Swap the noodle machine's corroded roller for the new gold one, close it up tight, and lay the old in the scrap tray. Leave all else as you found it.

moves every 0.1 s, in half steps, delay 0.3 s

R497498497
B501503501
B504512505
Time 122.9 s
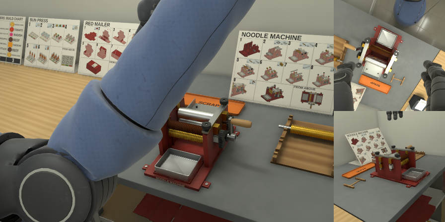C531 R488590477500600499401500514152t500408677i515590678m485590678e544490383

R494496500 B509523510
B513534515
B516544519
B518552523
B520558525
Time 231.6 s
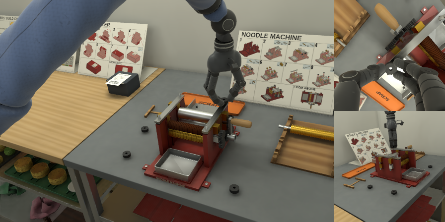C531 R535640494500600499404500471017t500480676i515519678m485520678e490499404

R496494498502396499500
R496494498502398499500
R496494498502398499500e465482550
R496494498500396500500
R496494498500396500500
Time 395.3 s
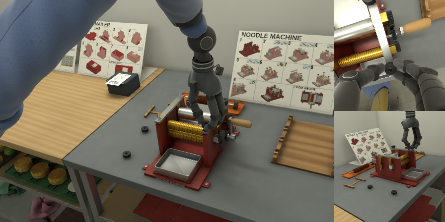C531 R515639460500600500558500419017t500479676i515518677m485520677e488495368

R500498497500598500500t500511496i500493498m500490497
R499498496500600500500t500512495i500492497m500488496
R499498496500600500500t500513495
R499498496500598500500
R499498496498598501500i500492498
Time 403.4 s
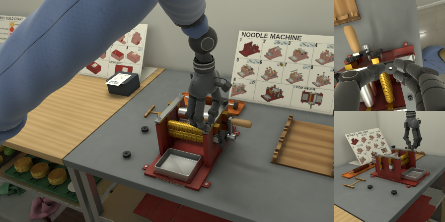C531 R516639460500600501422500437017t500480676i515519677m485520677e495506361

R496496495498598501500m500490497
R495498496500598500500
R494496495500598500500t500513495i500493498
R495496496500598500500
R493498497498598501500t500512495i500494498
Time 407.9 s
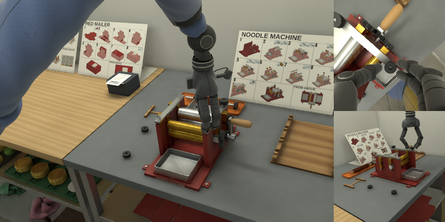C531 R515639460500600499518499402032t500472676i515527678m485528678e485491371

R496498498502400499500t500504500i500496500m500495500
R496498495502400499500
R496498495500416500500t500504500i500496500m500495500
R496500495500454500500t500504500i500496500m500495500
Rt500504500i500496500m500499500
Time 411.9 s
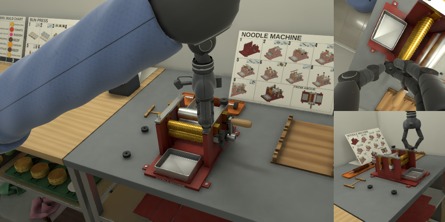C531 R515640459500600500517500599018t500479676i515519677m485520678e502520355

R496496501500580500500t500509497i500494498m500492497e507512503
R497496500501544502500t500501500i500499500m500499500e497492507
R496494498500504500500t500499500i500501500m500501500e488470511
R498494497500474500500t500498500i500502500m500502500e485464513
R498494497500448500500t500497500i500503500m500503500
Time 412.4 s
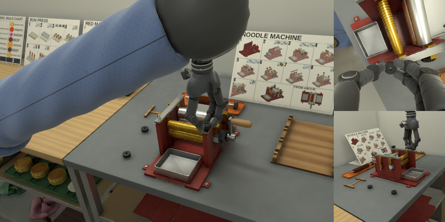C531 R515640459500600500583500556018t500479676i515519677m485521678e505525354

R499494498500424500500t500496500i500503500m500503500
R500494497500406500500m500503500
R500496497500400500500i500503500m500503500
R499496496502400499500t500498500
R500496497502400499500i500502500
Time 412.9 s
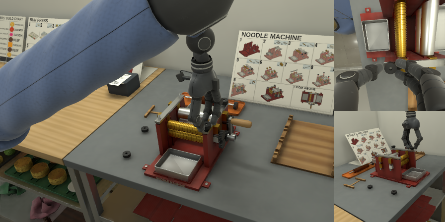C531 R515639459500600499552501585027t500474676i515524678m485525678e501517356

R500496497500402500500e495490506
R500496497500406500500
R500498497500410500500
R499496498500408500500
R500496500500402500500
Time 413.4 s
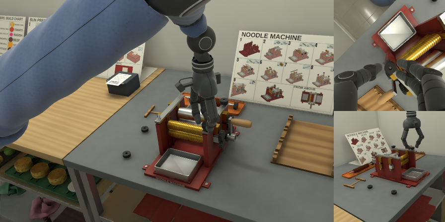C531 R515639459500600500472500596032t500472676i515526678m485527678e498511358

R500496500502400499500
R500498500502400499500
R497500500500400500500
R498498501500400500500t500504500i500495500m500494499
R498498501502400499500
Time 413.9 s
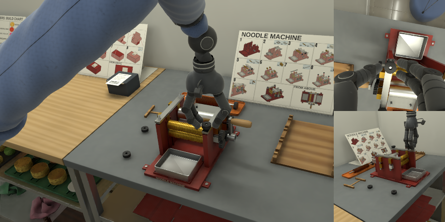C531 R516639459500600500405500532032t500472676i515527678m485527678e494505361

R497498500502408499500t500504500m500495500
R498498497500444500500t500504500i500495500m500496500
R499498498500490500500t500504500i500495500m500496500
R499500498502544499500t500505499i500496499m500496499
R498498497502582499500t500517493i500488495m500486495
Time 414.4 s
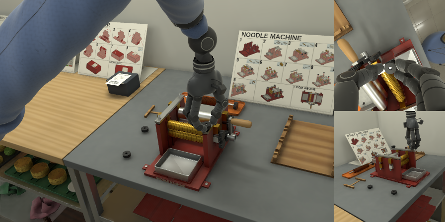C531 R516640460500600500412500453024t500476676i515522678m485522678e490498366

R498498494501600502500t500526487i500481491m500478490
R498498497501602502500t500526487i500481492m500478491
R495496496500602500500t500526488i500481493m500478491
R495494496498600501500t500527487i500480492m500477491
R495496496498600501500t500528486m500476490
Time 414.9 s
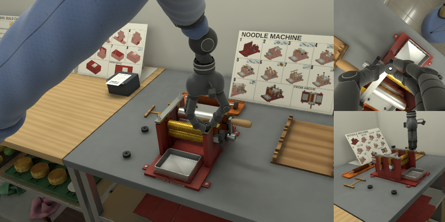C531 R516640459500600501400500502015t500480675i515517676m485520677e493502362

R495496496500600500500e516526496
R495494496500602500500t500527487m500477491
R494496499500602500500
R494496499498600501500
R496494498498590501500t500526488i500481493m500478491
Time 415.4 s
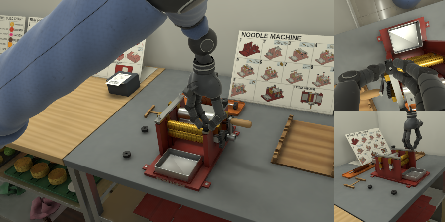C531 R515640459500600500441500581015t500480675i515517677m485519677e497510358

R496496498500556500500
R497496500499522498500
Rt500524489i500483493m500478491
R499496498500502500500t500523489i500484493m500479491
Rt500523490i500485494m500480492
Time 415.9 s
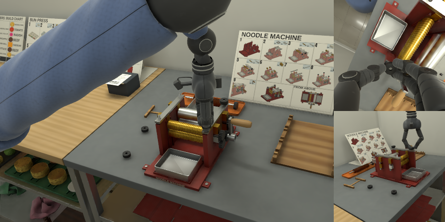C531 R515640459500600500507500600015t500481675i515516677m485519677e500516356

Rt500522490
R499496498500506500500
R497496500500532500500i500486494
R497496500500554500500
R499496498500544500500m500480492
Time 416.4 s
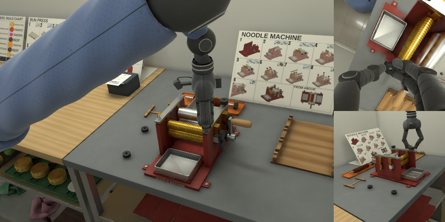C531 R515640459500600500509500600015t500480675i515516677m485520677e500516356

Rt500522491i500488495
Rm500477491
hold
Rt500517493i500492497m500483494
Rt500506498i500497499m500494498
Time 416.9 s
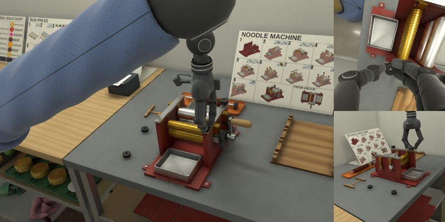C531 R514640459500600500534500594015t500480676i515514676m485521678e502518356

Rt500499500i500501500m500501500
Rt500498500i500502500m500502500
Rt500497500i500504500m500503500
Rt500497500i500505500m500504500
Rt500494500i500513501m500505500
Ri500514501m500503500
Ri500514501m500501500
Ri500505501
R496492498i500499501
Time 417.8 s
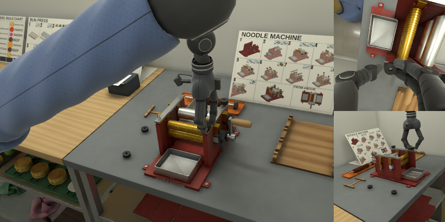C531 R515640459500600500535500594029t500473676i515522677m485527678e502519356

R496472498t500500501
R493450500500496500500t500497501i500501500m500503500
R471440508500472500500i500502500
R444446518500444500500
R412460529500422500500m500501500
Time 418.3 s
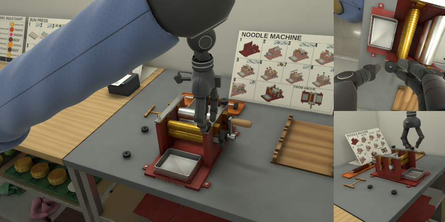C531 R515636459500600500535500594035t500471676i515528678m485528678e501518355

R392474538500408500500e495478538
R382492541500404500500
R380504542500404500500
R379516540500404503500
R380526539500402503500
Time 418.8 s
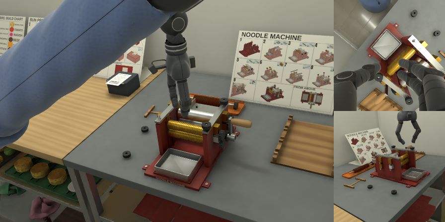C531 R495626466501600500473500596039t500468677i515531678m485531678e497510359

R389538538501406502500e517516579
R397546535501410502500e515520583
R411552527501418502500e516526577
R428556523501426502500e517532572
R437560518502432503500e515534568
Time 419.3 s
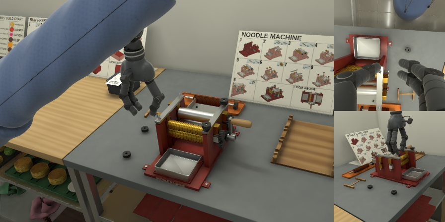C531 R465633476501600500409501541039t500468677i515531678m485531678e500510378

R447568516501432502500
R455574513501432502500
R467578509501434502500
R479576505501436502500
R488566501503450500500
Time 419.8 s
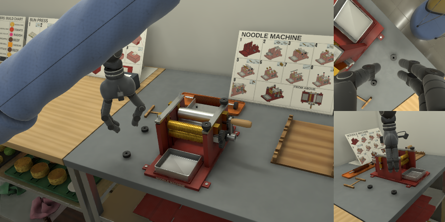C531 R449648482501600500402501481039t500468677i515531678m485531678e502515400

R494546499503474500500
R498526497
R498510497
hold
hold
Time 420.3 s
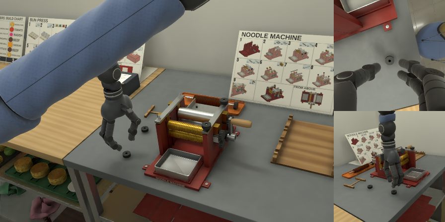C531 R444667484500600500422500437039t500468677i515531678m485531678e505525413

hold
R502514499t500502499i500498499m500499499
R503532500t500507498i500495499m500495499
R502542499t500503499i500498499m500498499
R500540497t500508498i500494499m500494499
R499532496t500503501i500496501m500495501
